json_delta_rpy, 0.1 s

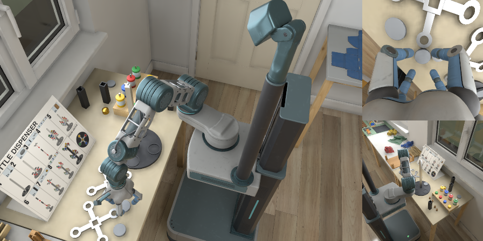R 368 351 54, 0 0 -100, 27 -96 0, 64, tips 0 -41 157, 41 0 157, 0 42 157, -41 0 157. Base. Camera 11 819 1281, 16 -60 -78, -96 -29 2

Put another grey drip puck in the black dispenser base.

{"arm": {"position": {"x": -0.4, "y": 1.0, "z": -2.2}}}
